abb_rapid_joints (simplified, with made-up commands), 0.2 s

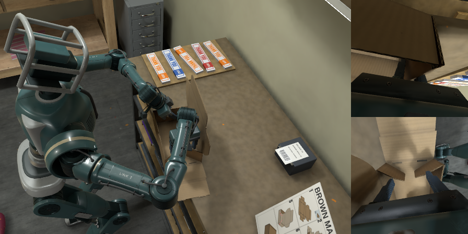R joints 89 46 -85 104 90 -94 -31, 454 -190 899, 0 1 -100, -100 1 0, 84. L joints 68 21 -78 108 37 -93 73, 499 28 855, 57 -1 -82, 9 100 5, 21. Torso joints 312. Base. Camera 89 -892 2039, 27 58 -77, 93 -36 5
T_ROB_R: MoveAbsJ [88.6,45.7,-85.0,103.9,90.2,-93.7,-31.3], v10, fine, tool0;
T_ROB_R: g_MoveTo 84.0;
T_ROB_L: MoveAbsJ [68.5,20.8,-78.2,107.5,37.3,-93.3,73.3], v10, fine, tool0;
T_ROB_L: g_MoveTo 20.7;
Set_torso [311.7];
Set_base [0.0,0.0,0.0];

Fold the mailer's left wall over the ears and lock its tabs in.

T_ROB_R: MoveAbsJ [87.2,46.3,-85.9,104.6,88.6,-91.7,-31.6], v50, fine, tool0;
T_ROB_R: g_MoveTo 84.1;
T_ROB_L: MoveAbsJ [68.1,21.7,-77.5,107.8,38.1,-91.5,72.6], v20, fine, tool0;
T_ROB_L: g_MoveTo 11.7;
Set_torso [310.4];
Set_base [0.0,-0.1,0.0];
